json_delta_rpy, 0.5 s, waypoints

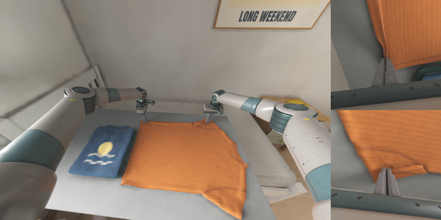R 778 -270 22, 10 0 -99, 0 100 0, 3. L 741 231 14, -3 0 -100, -100 0 3, 4. Base. Camera 141 8 663, 76 7 -65, 9 -100 0

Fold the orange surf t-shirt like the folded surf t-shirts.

{"right": {"position": {"x": 0.2, "y": -1.9, "z": 0.1}, "grip": 0.02}, "left": {"position": {"x": -4.3, "y": 0.4, "z": -3.1}, "rotation": {"roll": 0.1, "pitch": 0.0, "yaw": 0.0}, "grip": 0.01}}
